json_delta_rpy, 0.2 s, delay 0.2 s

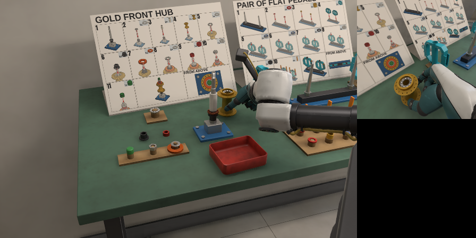R 444 -540 32, 70 -8 -71, -11 -99 0, 21, tips 15 22 124, 15 72 125, 7 44 66, -10 42 58, -22 41 53. Base. Camera 164 245 458, 44 -75 -50, -87 -49 -4

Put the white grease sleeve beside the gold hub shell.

{"arm": {"position": {"x": -9.4, "y": 1.8, "z": 24.1}, "rotation": {"roll": 0.0, "pitch": 3.4, "yaw": 3.2}, "grip": 0.24, "middle": {"middle_x": 0.8, "middle_y": -1.1, "middle_z": 2.5}, "ring": {"ring_x": 0.3, "ring_y": 0.9, "ring_z": 2.8}, "little": {"little_x": 0.3, "little_y": -0.6, "little_z": 0.9}}}
